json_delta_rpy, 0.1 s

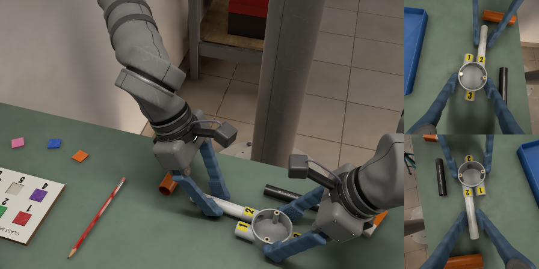R 685 4 21, 5 42 -91, 100 -5 3, 18. L 707 124 25, -2 -50 -87, -100 5 0, 62. Camera 1096 133 634, -65 -24 -72, -35 94 0

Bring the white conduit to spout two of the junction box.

{"right": {"position": {"x": -0.5, "y": 2.4, "z": 0.4}, "rotation": {"roll": -0.1, "pitch": -2.3, "yaw": 0.0}, "grip": 0.00}, "left": {"position": {"x": -0.2, "y": -0.5, "z": 0.0}, "grip": 0.42}}
